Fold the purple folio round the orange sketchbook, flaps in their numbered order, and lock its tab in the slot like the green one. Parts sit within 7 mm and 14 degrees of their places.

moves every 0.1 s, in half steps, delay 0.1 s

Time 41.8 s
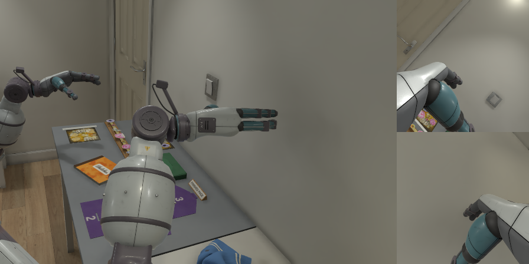C524 R535569443564513576576479439119t521486652i530630654m506630655e468646335 L396599560594512469467525409119t521513652i530370654m506370654e283702538

hold
R500496500e501512513 L500496500
R498486499e503532540 L500486500e494486501
R498474499e503538559 L498474499e491472504
R498464499e501528565 L498464499e489460502
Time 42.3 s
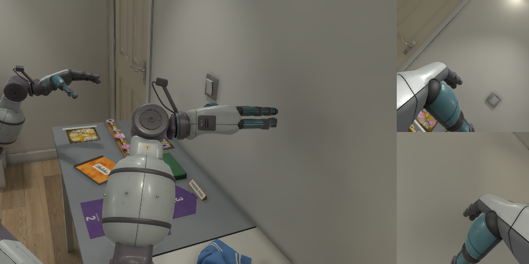C524 R534565443564513576577479439119t521486652i530630654m506630655e469651342 L396595560594512469467525409119t521513652i530370654m506370654e282698539

R498454499501500498500e500514567 L498454499e493454503
R501444498e503504570 L498446499501500498500e497448508
R502448501e503496566 L500448500e499450509
R499454502e500488552 L502454501e498454506
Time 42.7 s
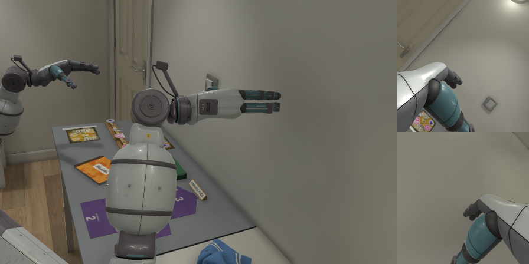C524 R534555443564513576577479439119t521486652i530630654m506630655e470652356 L396585560594512469467526409119t521513652i530370654m506370654e282688540

R499458502e496484543 L500458500e499456502
R498460499e495484537 L498460499e497458498
R500460500e495482537 L498460499e497458498
R500462500e494480536 L500460500e497458498
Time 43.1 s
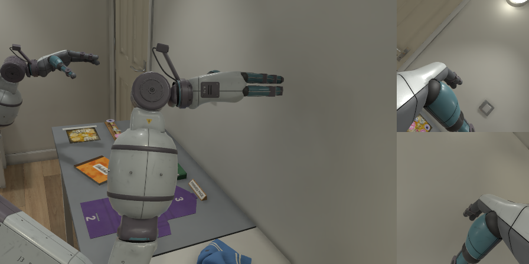C524 R534546443564512576576479439119t521486652i530630654m506630655e469648364 L396576559594512469467526409119t521513652i530370654m506370654e281679540

R500458500e494478539 L502460501e498456499
R501456498e494476539 L500458500e497456501
R500456500e496474540 L500456500e499456502
R500460500e494476536 L499458502e498458499
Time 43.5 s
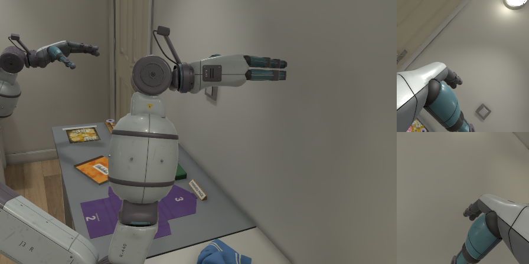C524 R534537443564513576577479439119t521486652i530630654m506630655e468643373 L396567559594512469467526409119t521513652i530370654m506370654e281669541

R500460500e491474537 L499460502e498458496
R500458500e489474540 L498458499e498456496
R500456500e488472542 L501458498e495454497
R500456500e486472548 L500456500e495454497
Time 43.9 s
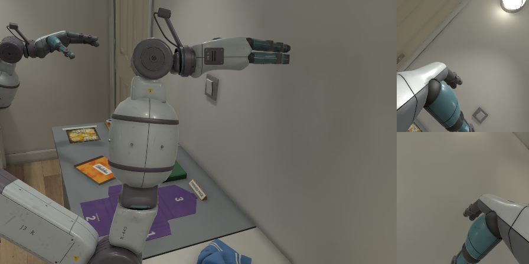C524 R534527443564512576577479439119t521486652i530630654m506630655e466637381 L396557559594512469467526409119t521513652i530370654m506370654e280660540

R500458500e484472551 L500458500e494454494
R501466503e477476552 L500466500e493458488
R502478504e469484549 L502478501e486464481
R503490502e471494553 L501488503499500502500e488476485
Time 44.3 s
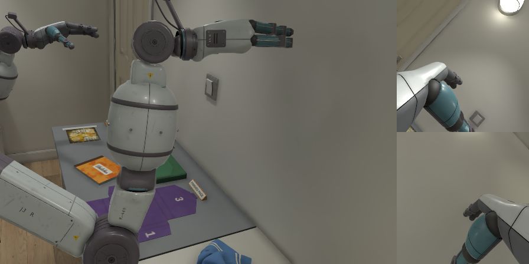C524 R534520443564512576577479439119t521486652i530630654m506630655e461632391 L396550560594512469467526409119t521513652i530370654m506370654e278651538

R503500502e481504545 L501500503e494492494
Re494506527 Le500502500
R500498500500502500500
hold
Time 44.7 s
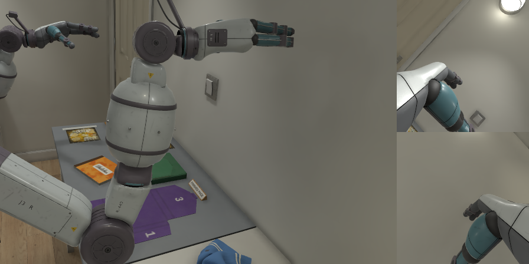C524 R535521444564513576576479439119t521486652i530630654m506630655e459633398 L397551560594512469467525409119t521513652i530370654m506370654e278650537

hold
B499500498
B493500488
B484499472
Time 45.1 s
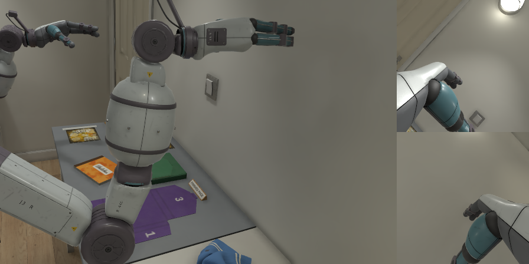C524 R535521441565513575575479438119t521486652i530630654m506630655e458633395 L398551559594513468466525409119t521513652i530370654m506370654e278650537

B475499454
B467500441
B463500434
B462500433
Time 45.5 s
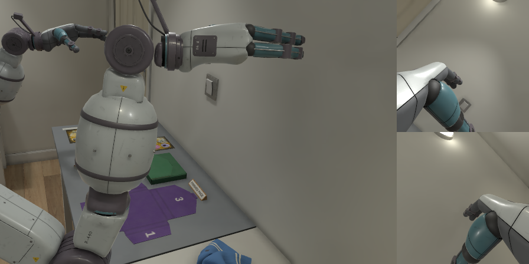C524 R528521395576513563565479427119t521486652i530630654m506630655e445633364 L411550534588513453452525416119t521513652i530370654m506370654e290650532

L498500503 B465500438
B471500448
B479500463
B489500480
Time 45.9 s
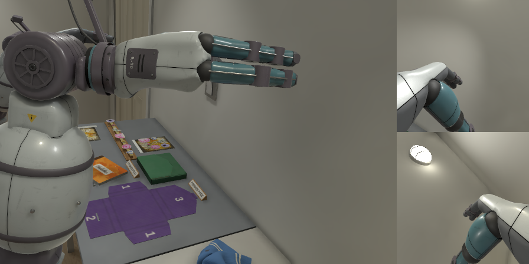C524 R513521353585512551553479418119t521486652i530630654m506630655e427633335 L420550508579512441440525424119t521513652i530370654m506370654e301650525

hold
hold
hold
hold
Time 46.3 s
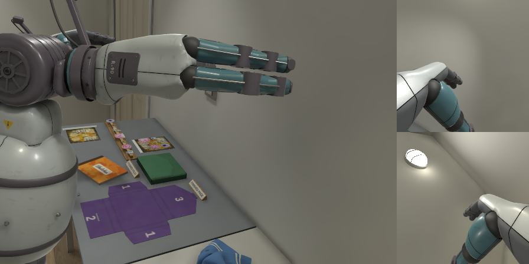C524 R513521352586513550552479417119t521486652i530630654m506630655e426633333 L421551508579513440439525425119t521513652i530370654m506370654e301650525

hold
hold
hold
hold
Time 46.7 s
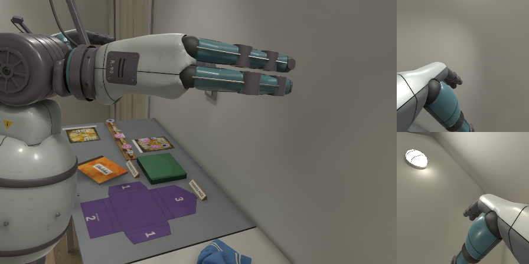C524 R512521351586513550552479417119t521486652i530630654m506630655e426633333 L421551507579513440439525425119t521513652i530370654m506370654e301650525

hold
Lt500505498i500493497m500497498
Lt497515493i500484491m500488493
Lt501524486i500477485m500481488
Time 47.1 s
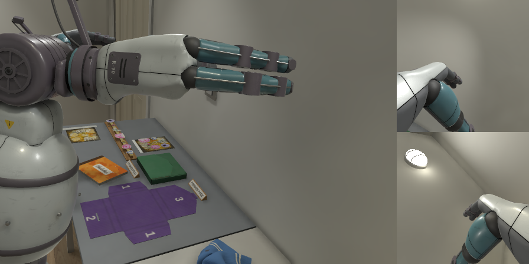C524 R513521351586513550552479417119t521486652i530630654m506630655e426633333 L421550507579512440439525425119t521520649i530364651m506366652e301650525

Lt500523483i500476480m500480485
Lt502516486i500484485m500482485
Lt500508491i500492491m500489489
Lt499503496m500493494
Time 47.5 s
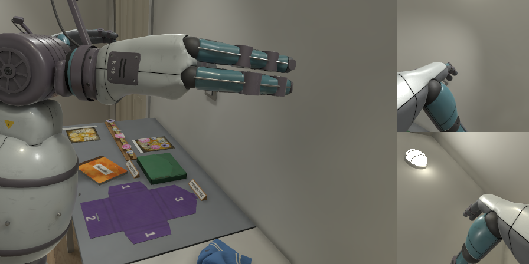C524 R513521351586513550552479417119t521486652i530630654m506630655e426633333 L421551507579512440439525425119t522543632i530341632m506342634e301650525

Lt499501498
Lm500499499
Ri498500500m500490500
Ri496500500m500464492
Ri493500499m501437468
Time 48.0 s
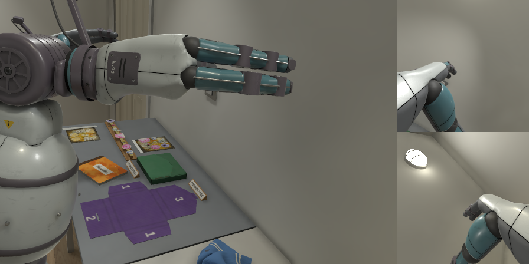C524 R513521351586513550552479417116t521486652i528629653m506615653e426633333 L421551507579512440439525425119t521544630i530340630m506340631e301650525

Ri494500499m502442448
Rm503465450
hold
hold
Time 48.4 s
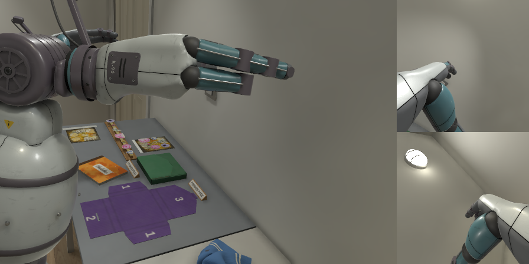C524 R513521351586513550552479417086t521486652i522629653m508556599e426633333 L421550507579512440439525425119t521544630i530340630m506340631e301650525

Rm500499497
hold
hold
hold
R501506510496496500500t500502501i499491502 L499504502502500501500t500498501i500502502m500502502
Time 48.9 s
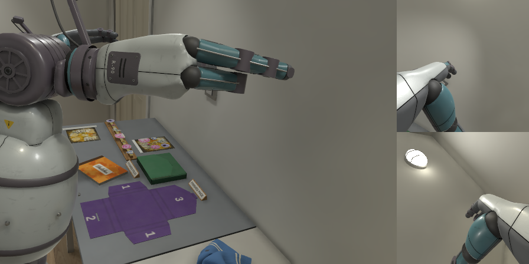C524 R513521352586513550552479417085t521486652i522629653m508554593e426633333 L421551507579513440439525425119t521544630i530340630m506340631e301650525

R504514524491492499500t500505501i499487502 L499510502502500504500t500494505i500506506m500505506
R508526543484484499500t500508501i500486501 L498520503504498505500t500492509i500509509m500509509
R510536559479478499500t500511501i500488500 L498528506506496509500t500489509i500510509m500510509
R511542569475474498500t500512501i500490500 L497538508509496513500t500489509i500511509m500511509
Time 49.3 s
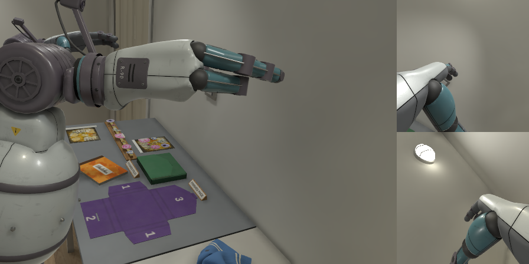C524 R514527362579519558561469427065t522497655i521611654m508554593e423635330 L420556508579519442439525425119t521534639i530350640m506350641e298650525

R511544576473472497500i500490498e478512460 L495544511512496515500t501490506i500506505m500506504
R508546576473470497500t500505499i500494499 L495552511514496516500i500506504m500506504
R505548574474470496500t500506499i500494494 L495554511514496519500t500499501i500505502m500502501
R501550569474470496500t500508499i501496493 L497554512514494519500t500509495i500502501
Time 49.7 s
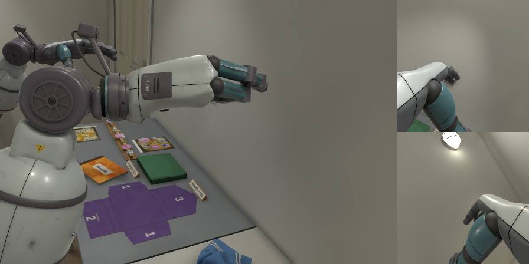C524 R515538378566530568573455449051t522506653i522600650m508554593e419637322 L419567511578534447438525425119t522527645i530358646m506356646e290648528

R498552570474468493500t500508497 L497554512514494519500t500505497m500501501
R496554569475468494500t500507496i500500498 L497556512513496517500t500499500
R495554568475468494500t500505495 L495556511513496517500t500496502
R489554566475468494500t501504498i500498500 L495554511514494519500t500495502
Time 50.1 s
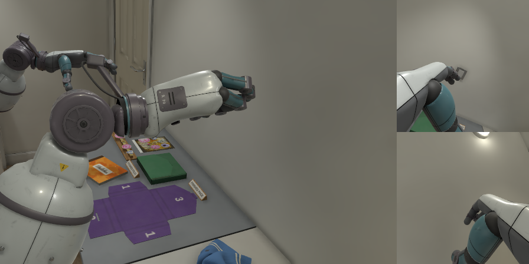C524 R514548391554540574579445472042t522515649i522599646m508554593e416637314 L419578513575546452438524426119t522528643i530357645m506357647e283646531

R486556562477468492500t500506503i501493499m500500497 L497552512514494519500t500490503i500508503m500504501
R483558560478468493500t500501498i500501500m500500499 L498554511514496519500t499500500i500500501m500499500
R482558558479468492500t500500495i500503500 L498556511513496517500t500502500i500498500m500499500
R481558556479466492500m500500501 L497556512513494517500
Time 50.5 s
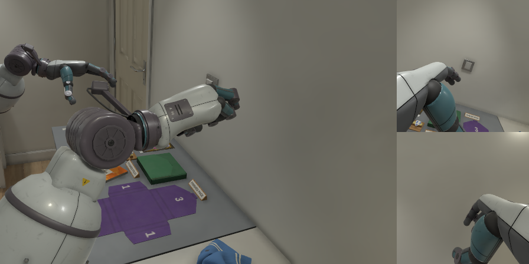C524 R510560405540550577579438500038t523518647i522598646m508554592e414633304 L418590516570560461437524426119t521525645i530358647m506358647e279644533

R477560554479466492500m500500501 L497556512514494519500
R475560550480466490500 L498554511514494519500
R474560548482466491500 L496556510514496519500
R473562542482464491500t499500500 L498556511514496519500
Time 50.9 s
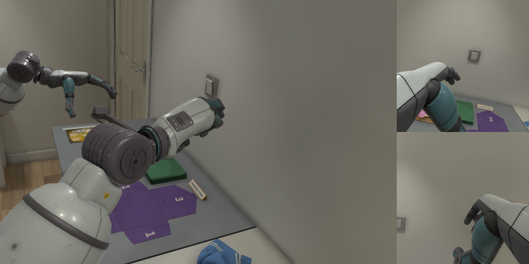C524 R505574416525560576571435527040t523517645i522600646m508554593e414627296 L417603519562572470437523426119t522526645i530358646m506357647e276642534

R470562540483464489500 L497556512513496517500
R468562539485464490500 L498556511513494517500
R468562539485464490500 L498556511515494517500
R470562533488464490500 L498556511515494517500
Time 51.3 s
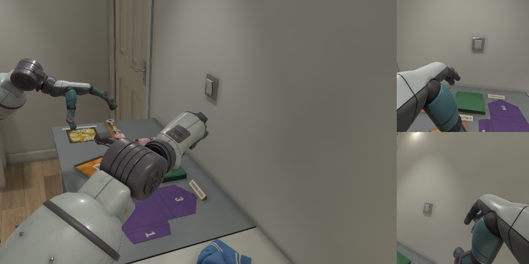C524 R497589425509568573554435554040t522517645i522600646m508554593e415623294 L416617522553583481437523426119t522527645i530358646m506357647e275641535

R467564529488462490500 L498558511513496517500
R465564525488462490500 L498556511513496517500
R467564522488462490500 L498556511514496519500e505494508
R468564520490464489500 L498558511514494519500e506496506
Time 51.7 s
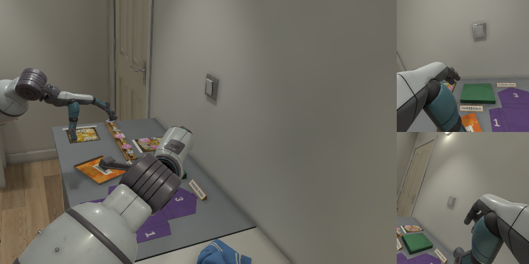C524 R489603430496574567532437571040t522517645i522600646m508554593e416627299 L415629525542590492437522426119t522527645i530358646m506357647e275641536

R470564517492462490500 L500556512513494517500
R473566513492462490500 L500556512513494517500
R476568511493462488500 L498556511514494519500
R477570509495462490500 L498558511514496519500
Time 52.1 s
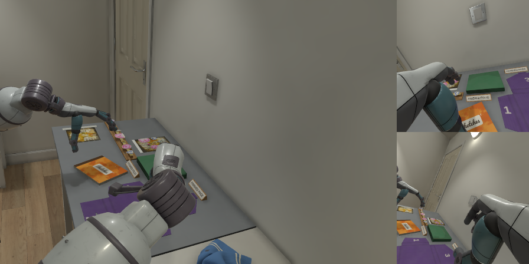C524 R483617432485578561506439579040t522517645i522600646m508554593e417632307 L414642527530595502437522425119t522527645i530358646m506357647e277641535

R480570509495462490500 L498558511513496517500
R488574507496462488500 L498558511514496516500
R493578507499464487500 L499552509514496516500e512504496
R500582507499466487500 L499544509510496514500e513502499
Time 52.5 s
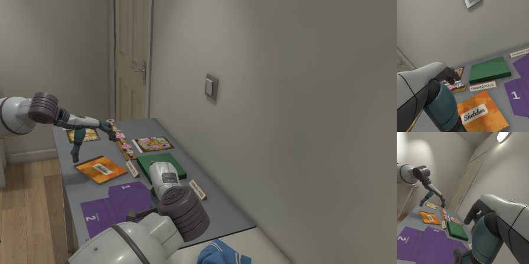C524 R480633434477580555479441578040t522517645i522600646m508554593e419635316 L413653530519598512437521425119t522527645i530358646m506357647e279643534

R506580506500468486500 L500534507508496510500e511502498
R508560505500476488500 L500526504505498508500
R505540503500484493500 L501514503504498505500
R502520501
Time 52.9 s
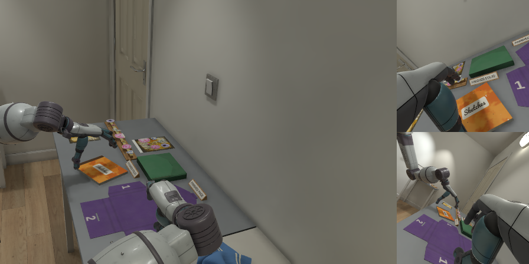C524 R481645434474581552463442572040t522517645i522600646m508554593e421636325 L413658531513598516437521425119t522527645i530358646m506357647e281643534

hold
hold
hold
L503512507495500504500
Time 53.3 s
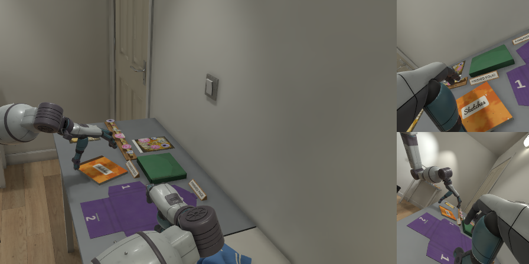C524 R481645434474582551463442573040t522517645i522600646m508554593e421636325 L413658531513598516437521425119t522527645i530358646m506357647e281643533

L506524513489500510500
L512540519481500514500
L512550522479500518500
L510550518484500514500
